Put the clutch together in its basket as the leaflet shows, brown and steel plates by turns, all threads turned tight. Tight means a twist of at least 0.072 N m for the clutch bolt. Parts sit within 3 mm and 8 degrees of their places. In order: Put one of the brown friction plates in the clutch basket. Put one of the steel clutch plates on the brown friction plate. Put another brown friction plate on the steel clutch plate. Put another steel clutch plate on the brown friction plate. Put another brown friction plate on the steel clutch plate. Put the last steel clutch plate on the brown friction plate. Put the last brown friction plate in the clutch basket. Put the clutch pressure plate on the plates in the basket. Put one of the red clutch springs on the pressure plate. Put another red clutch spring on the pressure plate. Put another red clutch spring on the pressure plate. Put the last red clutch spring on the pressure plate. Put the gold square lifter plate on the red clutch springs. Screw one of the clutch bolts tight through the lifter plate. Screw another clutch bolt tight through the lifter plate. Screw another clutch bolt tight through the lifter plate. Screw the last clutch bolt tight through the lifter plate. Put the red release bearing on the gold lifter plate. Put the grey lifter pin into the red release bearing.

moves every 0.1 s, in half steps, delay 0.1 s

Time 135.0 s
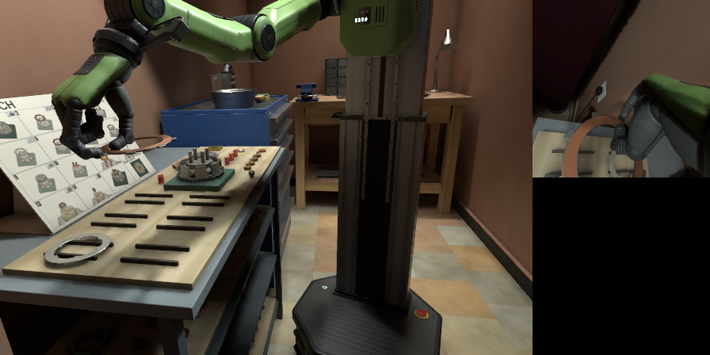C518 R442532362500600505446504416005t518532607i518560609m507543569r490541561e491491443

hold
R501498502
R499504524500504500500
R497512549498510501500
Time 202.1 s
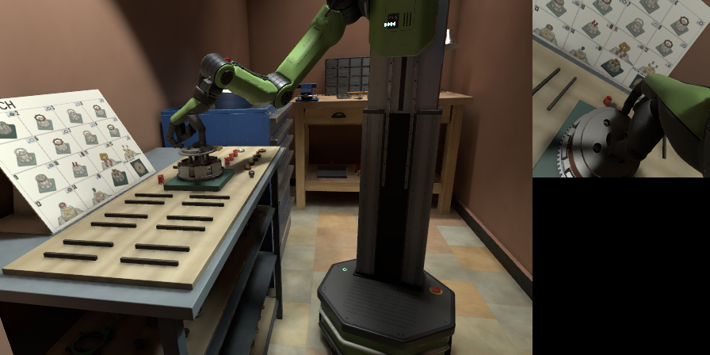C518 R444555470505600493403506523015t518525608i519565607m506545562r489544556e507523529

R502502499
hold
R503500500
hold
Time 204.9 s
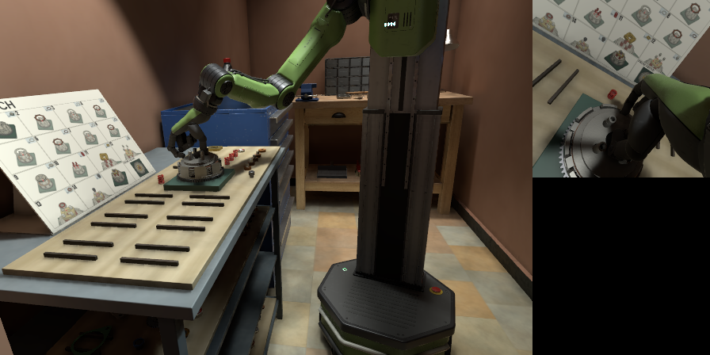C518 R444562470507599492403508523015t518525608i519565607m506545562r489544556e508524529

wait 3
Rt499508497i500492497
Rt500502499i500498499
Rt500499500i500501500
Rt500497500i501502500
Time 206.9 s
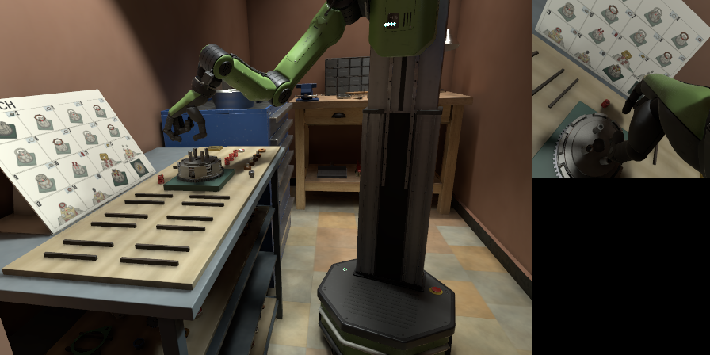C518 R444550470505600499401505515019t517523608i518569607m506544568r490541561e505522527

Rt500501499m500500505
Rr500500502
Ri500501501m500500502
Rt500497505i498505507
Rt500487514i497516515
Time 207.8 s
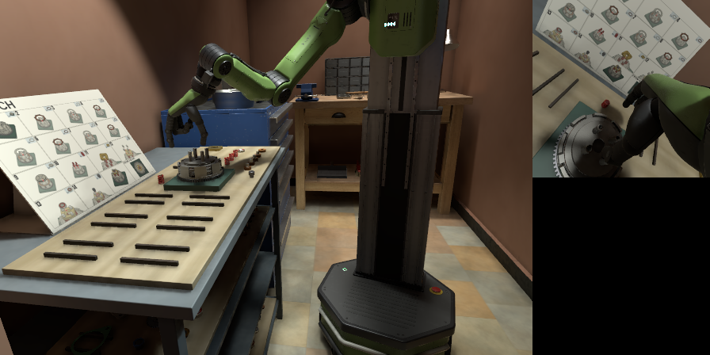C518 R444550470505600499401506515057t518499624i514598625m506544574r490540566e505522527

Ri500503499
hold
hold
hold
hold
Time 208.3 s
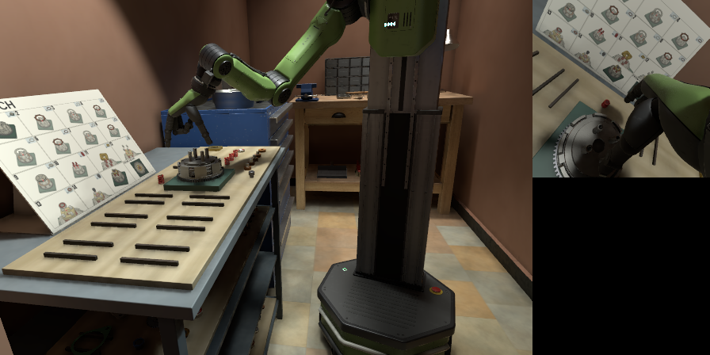C518 R444550470505600499401506515071t515488623i515605623m506544574r490540566e505522527

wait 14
R477492498500498503500t500502501i500492502
R452486496501498504500t500511501i500482502
R425492495501496504500t500512501
R410508495501492504500t500512501i500488500
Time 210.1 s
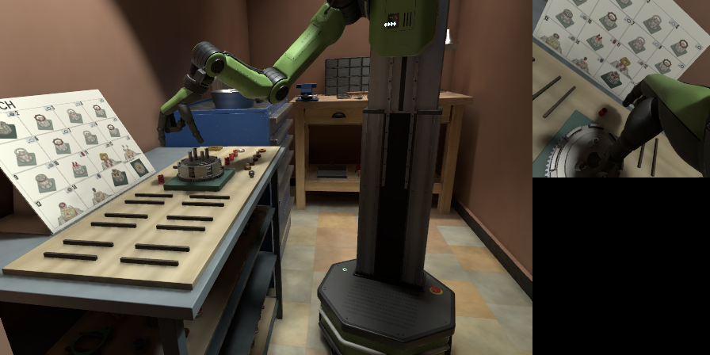C518 R437548469504600499401504513059t515494624i515592626m506544574r490540566e503519526

R425540498501486504500i500489500
R455568499501482504500i500489500
R482570500500484506500t500503498i500488500
R496554501498490504500t500507499i500488500
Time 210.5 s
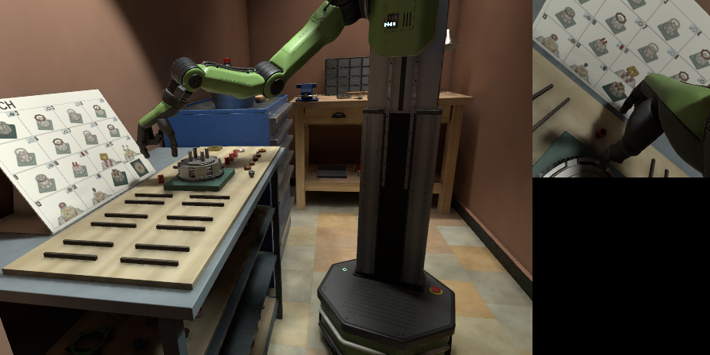C518 R423558469501600501400501503042t515504625i515578626m506544574r490540566e500514521

R503530503500494503500t500509500i500494500
R501510502t500511500i500494500
Rt500511500
Rt500511500
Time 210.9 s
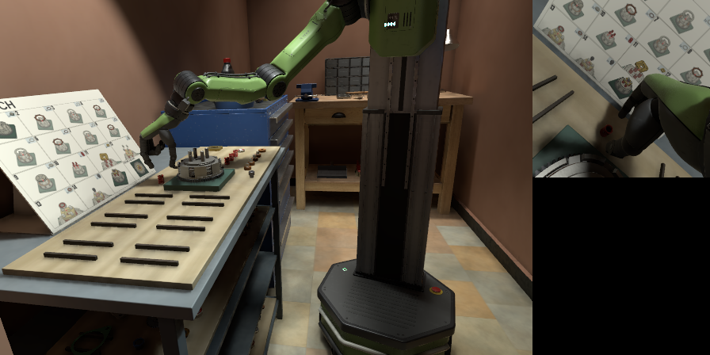C518 R423564469500600500400500499026t515515625i515568626m506544574r490540566e501516522

hold
Rt501514497i502485495m500500498r500500499
R500502500t500504500i500500499m499500500r500500501
R499520498500496500500t501508498i501494498m500500499r500500499
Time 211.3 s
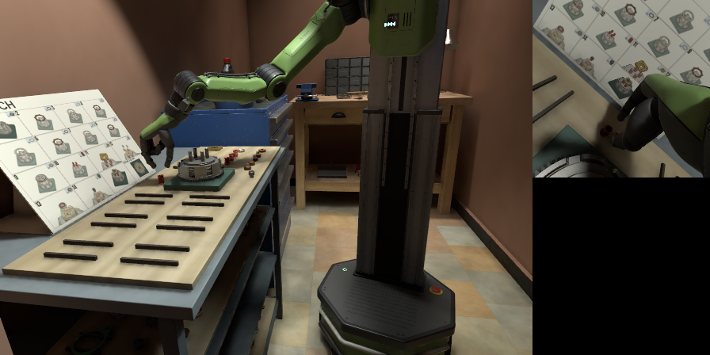C518 R423564469500600500400500499007t516529623i516558623m506544573r490540566e501516522

R498536494500492500500t499498501i499508502m500500501r500500501
R499538496500492500500
R500530497500494500500
R502516499
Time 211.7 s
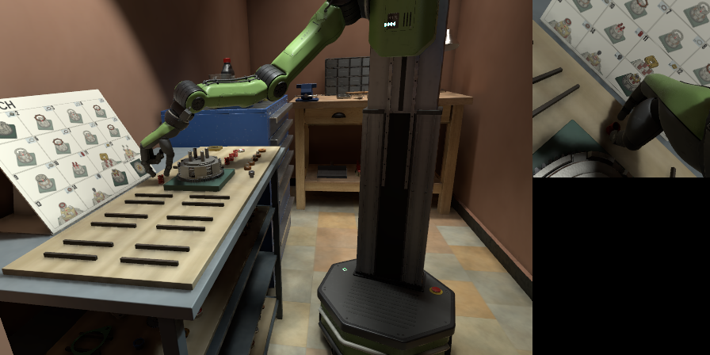C518 R423570468500600501400500494011t515528624i516565625m506544574r490540566e502517520

hold
hold
hold
Rt500505500i500497500
hold
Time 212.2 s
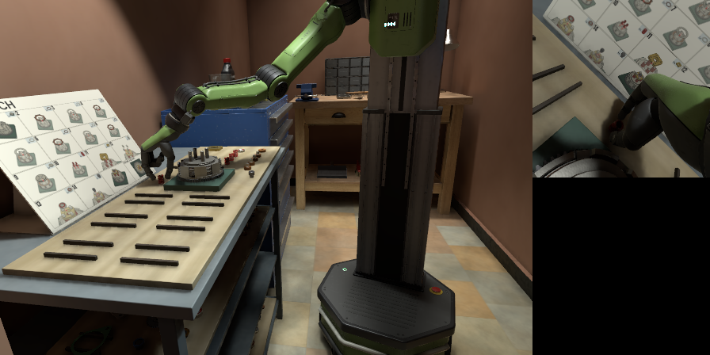C518 R423572468500600500400500494012t515528624i515566625m506544574r490540567e502517520

Rt500505500i500496500
Rt500505500i500496500
Rt500504500i500496500
Rt500501500i500499500r500500499
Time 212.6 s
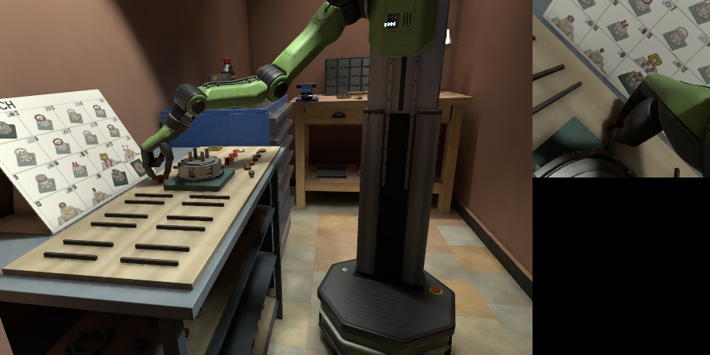C518 R423572468500600500400500494005t515533625i515562626m506544574r490540567e502517520

Rt501505498i501495498m500500499r500500498
Rt501510497i502491497m500500497r500500497
Rt501511496i502490496r500500497
R500500500i501489497m500500497r500500497
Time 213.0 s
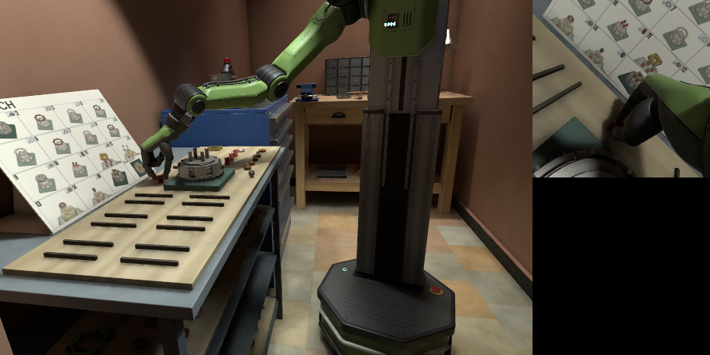C518 R423572468500600500400500494003t515535624i516561625m506544572r490540564e502517520

R500498500m500500497r500500497
R500484500500502500500m500500497r500500497
R500466500500504500500m500500497r500500497
R502442499500508500500
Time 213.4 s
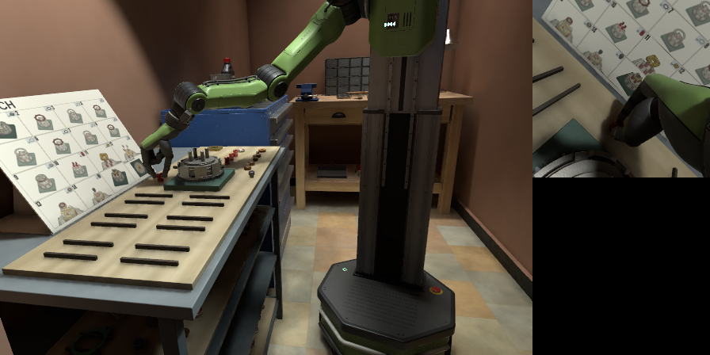C518 R423569468500600501400500495003t516535624i515561625m506544569r490540560e502517520

R503422497500510500500m500500497r500501497
R506410498500510500500
R514410498500508500500m500500497
R540430495m500500497r500501499
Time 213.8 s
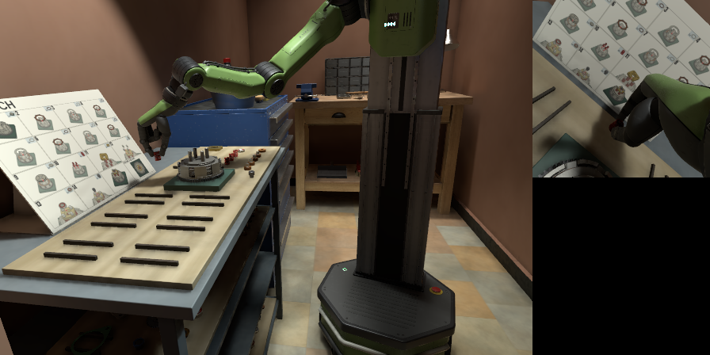C518 R423552468499600501400499502003t516535624i515561625m506544566r490541557e500515521

R568456490502498499500
R586482487502492499500
R588498486499488498500t500510497m500501499r500501499
R565514490499490498500
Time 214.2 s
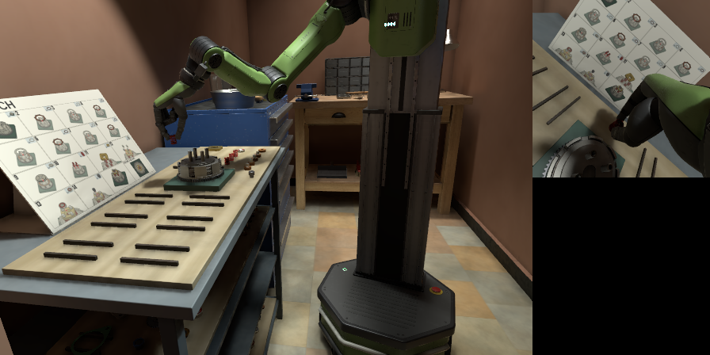C518 R438544466499600501400499499003t516535624i515561625m507544563r490542556e502518524

R536522493500492497500
R516518494
hold
hold
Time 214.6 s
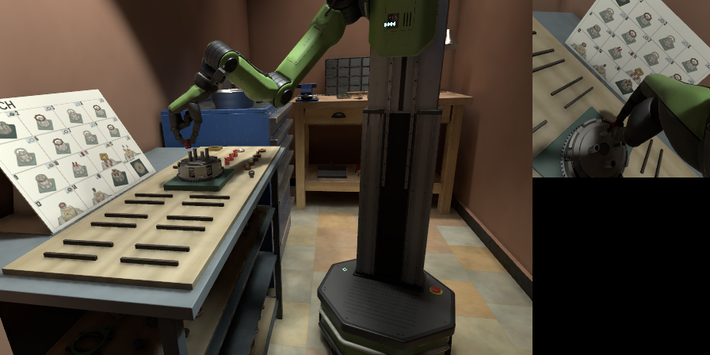C518 R445547465500600501400500494003t515535624i515561625m507545562r490543555e506523527

hold
R500520497500496500500
R502540496500490500500
R503540497
R499528498500496500500
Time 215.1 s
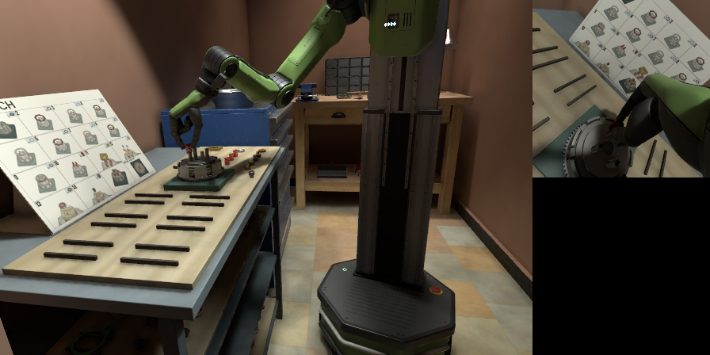C518 R446551464500600501400500491003t515535624i516560625m507545562r490543555e508524528

R497516500
hold
hold
hold
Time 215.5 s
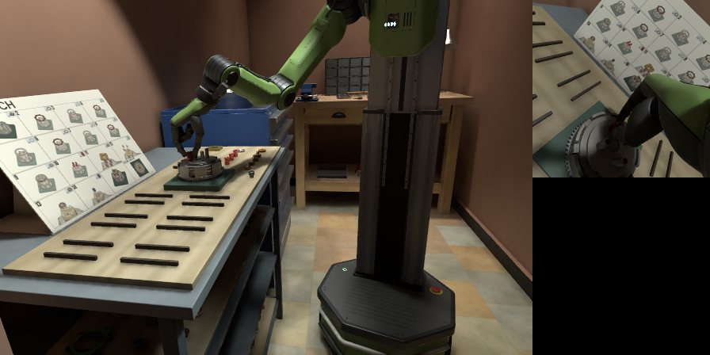C518 R446555464500600501401500489004t515534624i516559625m507545562r490543555e509525528

Rt500506499i501495499
Rt500499500i500499500
Rt500499500i500501500
Rt500498500i499503500
Rt500497500i499504500
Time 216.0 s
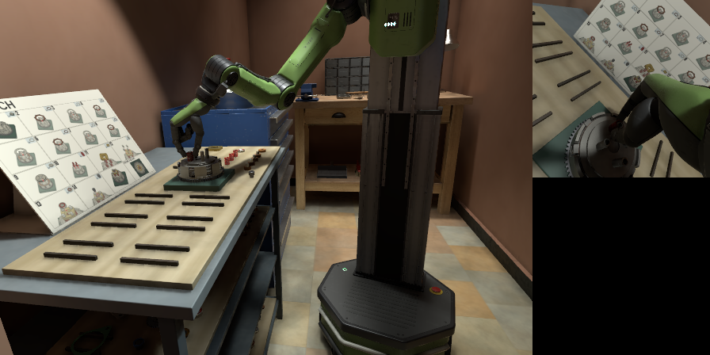C518 R445555464500600501401500489006t515531625i516560625m507545562r490543555e509525528

Ri500504500
Rt500497500m500500501r500500501
Ri500502500m500499505r500499505
Rm500499504
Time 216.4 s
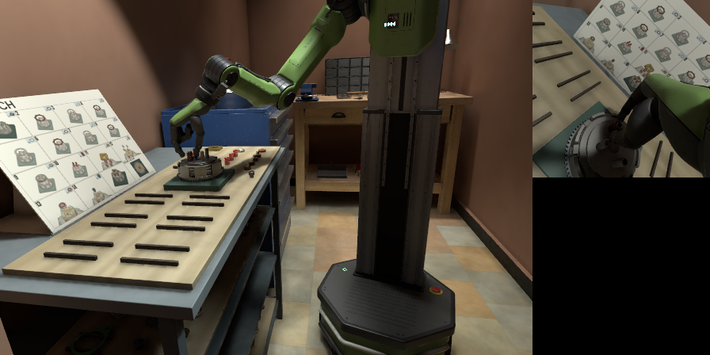C518 R445555464500600501401500489012t515528625i515565625m507545562r490543556e509525528

Rm500499507r500499505
Rr500499505
Rm500501504r500499505
R502490499m500500502
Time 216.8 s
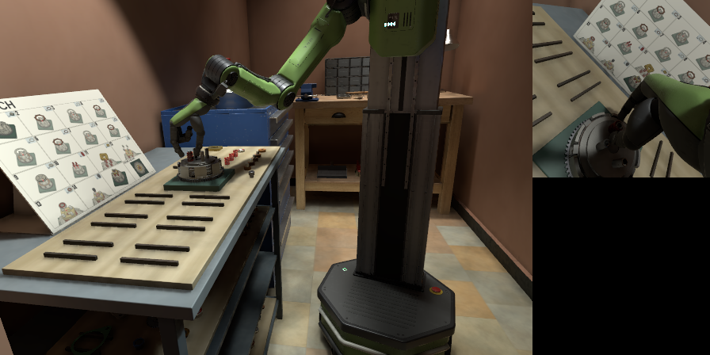C518 R445555464500600501401500489013t515527625i515566625m507544570r490541563e509525528

R502474499498502501500m500500502r500499502
R500464500498506501500m499500502
R501466502500506500500m499500502
R500476500m500500502
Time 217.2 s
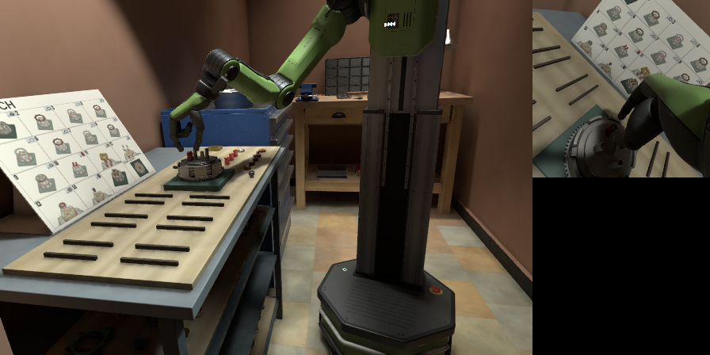C518 R445551464499600500400499491013t515527625i515566625m506544572r490540566e508524528

R500488500500502500500
hold
hold
hold
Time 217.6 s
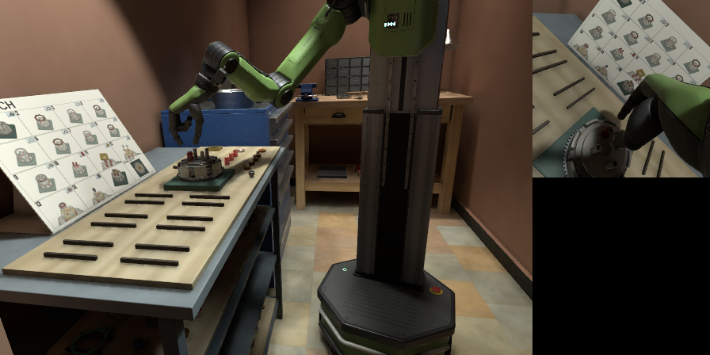C518 R446547464499600500400499493013t515527625i515566625m506544574r490540566e507523527

B499500496
B497500485
B494500468
B491500452
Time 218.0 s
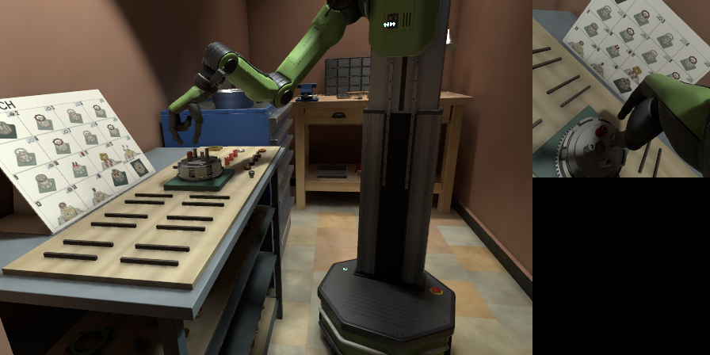C518 R444548469499600500400499496013t515527625i515566625m507544574r490540566e507523529

R500500506 B488501440
B487501433
B487501431
R502498499 B487501434
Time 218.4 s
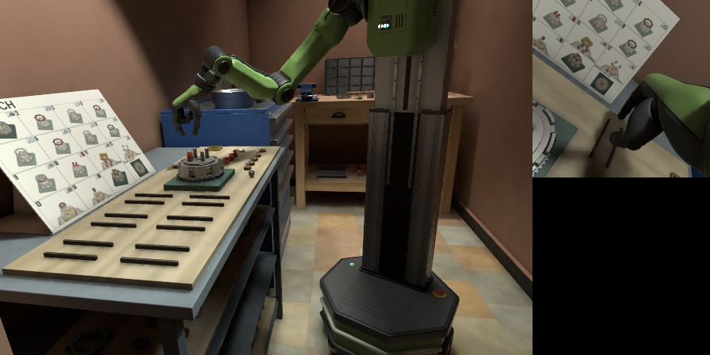C518 R437548505499600501401499514013t515527625i515566625m507544574r490540566e510523550

B488501440
B491501451
B494500466
R499500496 B496500483
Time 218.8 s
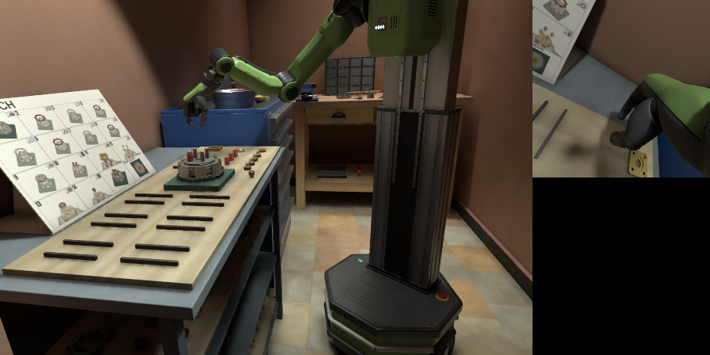C518 R437547539499600500405499531013t515527625i515566625m507544574r490540566e517523572

hold
R500500497
hold
hold
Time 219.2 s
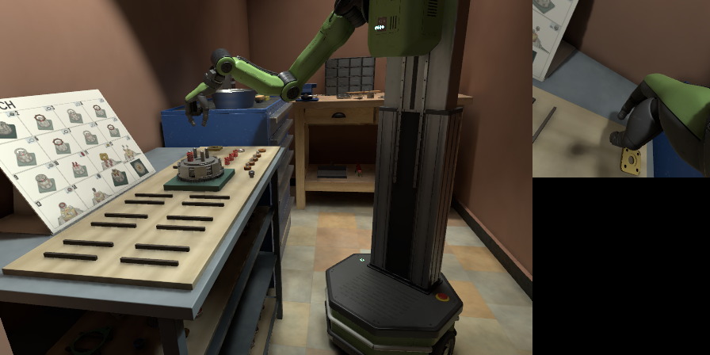C518 R438548541500600500405499532013t515527625i515566625m507544574r490540566e518523576

R503500497500498500500
R515504484500492500500
R528510468500484500500
R541516452500476500500
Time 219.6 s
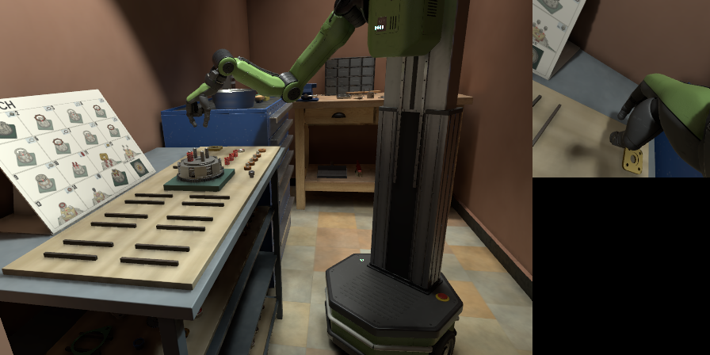C518 R440548539500600500404499528013t515527625i515566625m507544574r490540566e519524575

R550520445500470500500
R553522439500468500500
R553522439500468500500
R552522440500468500500
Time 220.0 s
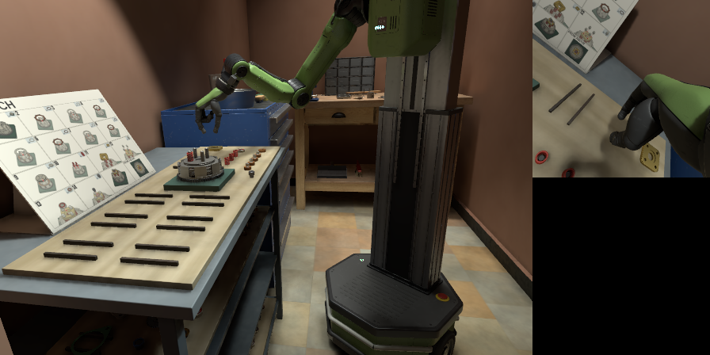C518 R450553527499600500400499506013t515527625i515566625m507544574r490540566e526530573

R552522440500468500500
R550526442499468498500
R547532447500470500500
R533538462500478500500
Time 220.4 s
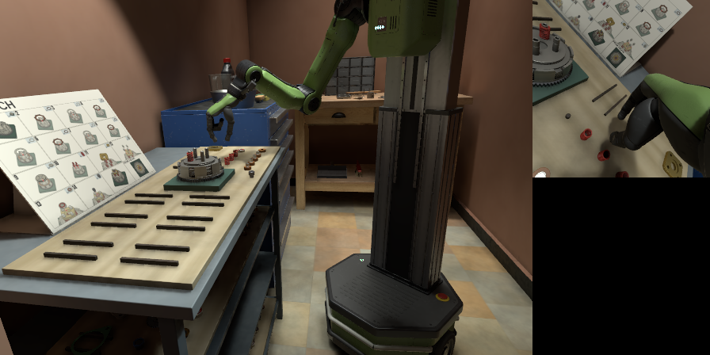C518 R461558515499600500402500482013t515527625i515566625m507544574r490540566e535535568

R517536480500488500500
R506524492
R503508497500498500500
hold
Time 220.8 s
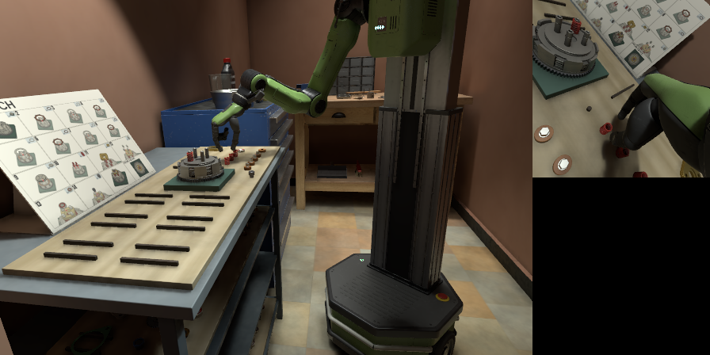C518 R464564511500600500404500474013t515527625i515566625m507544574r490540566e540538566

hold
R495518494500498500500
R491536489500496500500
R495538491500496500500
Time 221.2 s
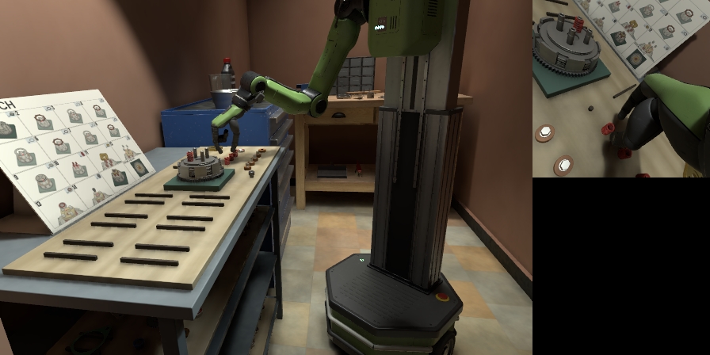C518 R464567511500600500404500472013t515527625i515566625m507544574r490540566e540538565

R499530496
R500518500500498500500
hold
hold
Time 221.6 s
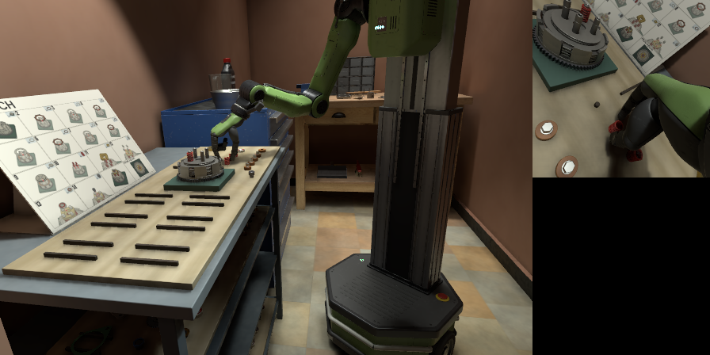C518 R463572510500600500405500470013t515527625i515566625m507544574r490540566e541538565

hold
Rt500506500i500495500
hold
Rt500506500i500495500
Rt500501500i500495500
Ri500495500
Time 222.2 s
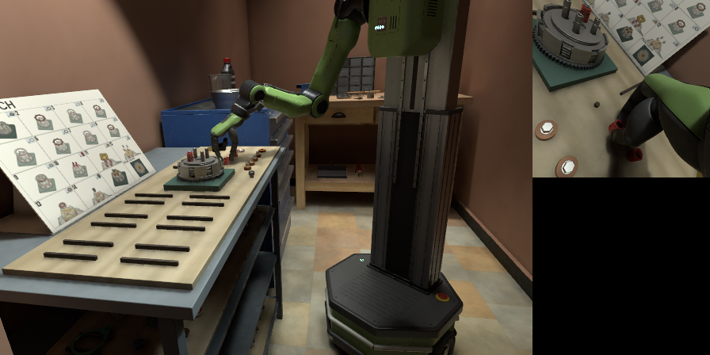C518 R463572510500600500405500470006t515532625i515561626m507544574r490540566e541538565

Rt500503499i500498499
Rt501509498i501495498m500500499r500500499
Rt501513496i501492497m500500497r500500497
Rt502514496i502489496
